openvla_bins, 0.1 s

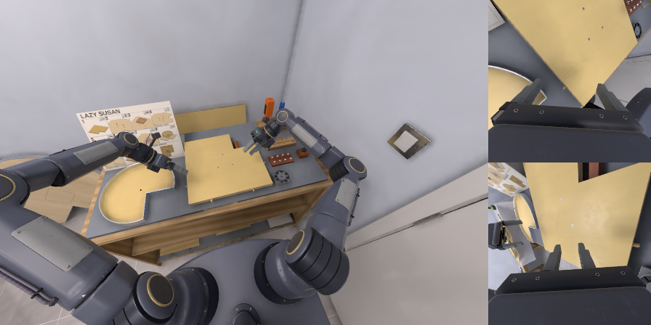R 23 -55 781, -66 59 46, 70 28 66, 33. L -298 32 723, 50 42 76, 79 12 -59, 110. Base. Head -14 52. Camera 740, 0 -62 -79

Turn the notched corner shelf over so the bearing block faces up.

143 120 137 124 116 137 153 127 121 132 117 131 101 255 128 128 128 128 128
